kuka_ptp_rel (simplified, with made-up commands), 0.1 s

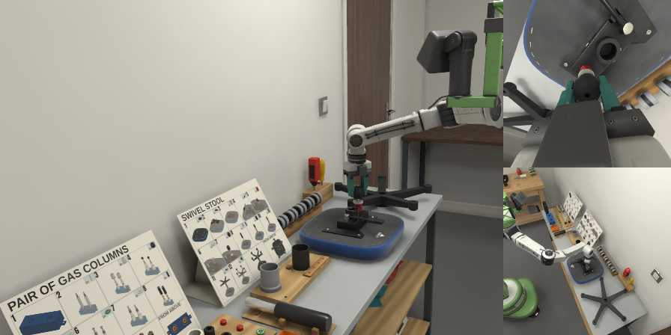R joints 64 82 -105 79 84 -74 -121, 853 -316 167, 0 0 -100, 66 75 0, 45. Torso joints 508. Base. Camera 291 1295 729, 52 -81 -25, -85 -53 -6

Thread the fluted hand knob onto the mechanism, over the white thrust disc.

GRIP(35.5)
